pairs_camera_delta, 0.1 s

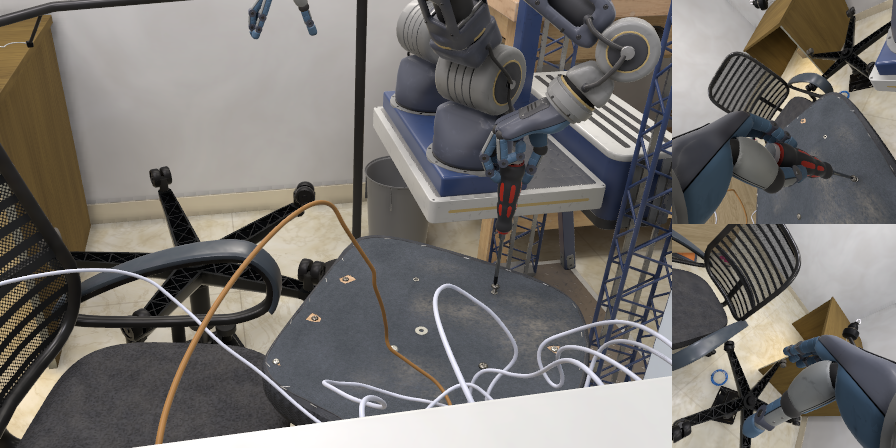R -91 -337 1220, 0 86 51, -98 9 -16, 81, tips 13 -10 103, 18 89 104, 3 90 105, -11 90 102. L 238 -69 955, -5 86 52, 98 13 -12, 21, tips 11 -20 104, 20 -51 104, 6 -55 105, -8 -37 47. Camera 1289, 1 -86 -51

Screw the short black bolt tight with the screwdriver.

R: position x=+0 y=+0 z=+0 rotation rx=+0.0 ry=-0.1 rz=+0.0 | L: position x=-2 y=+0 z=-1 rotation rx=+0.2 ry=-25.1 rz=-14.5 grip=-15 thumb thumb_x=+1 thumb_y=-23 thumb_z=-7 index index_x=-1 index_y=+3 index_z=-1 middle middle_x=-1 middle_y=+16 middle_z=-8 ring ring_x=+0 ring_y=+0 ring_z=+0
